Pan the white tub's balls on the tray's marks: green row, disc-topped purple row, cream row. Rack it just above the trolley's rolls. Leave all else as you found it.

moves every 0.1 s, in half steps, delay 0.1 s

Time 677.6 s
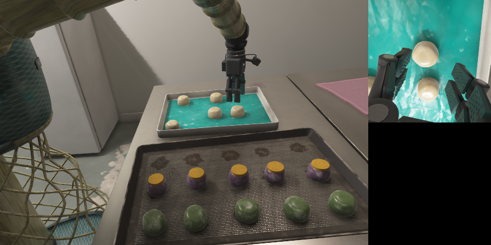C528 R541595472499600499460499409065e495486375

R508516503
R504506500
hold
hold
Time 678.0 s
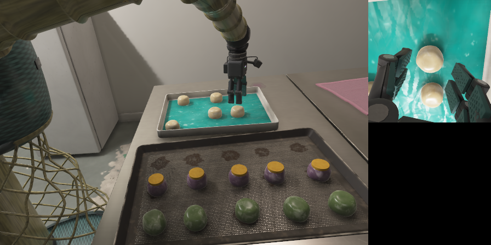C528 R542597473500600500460500409065e495487376

R502512499
R502524499
R503542501
R501554504
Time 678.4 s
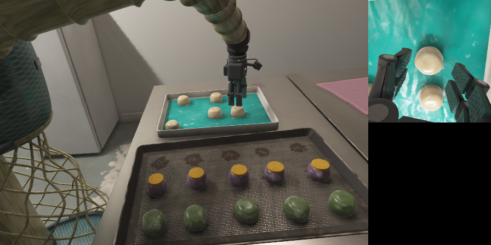C528 R542601473500600500460500409065e496489377

R499554503
R501544502
R501530502
R501520502
